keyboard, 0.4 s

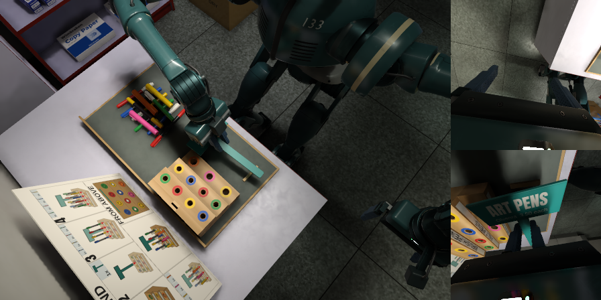R -24 733 290, 32 92 -25, 61 0 79, 19. L 329 636 44, 0 100 0, -72 0 69, 110. Base. Camera 824, -2 94 35, 100 2 0

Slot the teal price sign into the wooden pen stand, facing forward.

R> a19 r73 s31 i10 q27 j25 x19
